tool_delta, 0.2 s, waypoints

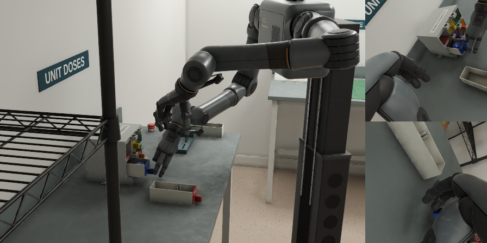R -75 725 1649, -38 92 8, -22 -1 -98, 71, tips 17 3 124, 28 90 125, 6 90 125, -13 41 67. L -22 461 1326, 0 100 -1, 73 -1 -68, 72, tips 17 -2 124, 28 -91 125, 6 -91 124, -13 -40 66. Base. Camera 771, 0 31 95, 100 0 0

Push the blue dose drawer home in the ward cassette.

R494499502500491500499t500500500i500500500m500500500r500500500 L500500500500500501501t500500500i500500500m500500500r500500500 B500500500
